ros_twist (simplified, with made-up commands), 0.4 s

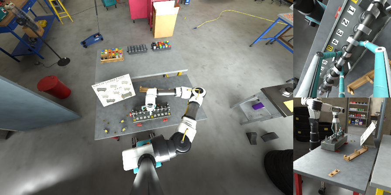R 372 -126 143, 2 0 -100, 100 -6 2, 69, tips 0 0 196, 56 27 200, -54 29 200. Base. Camera 47 -24 1136, 45 -10 -89, -23 -97 0

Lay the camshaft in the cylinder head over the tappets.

twist: {linear: {x: 0.001, y: 0.000, z: -0.004}, angular: {x: 0.00, y: 0.00, z: 0.00}}
gripper: {position: 0.071}
thumb: {thumb_x: 0.000, thumb_y: 0.000, thumb_z: 0.000}
index: {index_x: 0.000, index_y: 0.000, index_z: 0.000}
middle: {middle_x: 0.000, middle_y: 0.000, middle_z: 0.000}
cmd_vel: {linear: {x: 0.000, y: 0.000}, angular: {z: 0.000}}
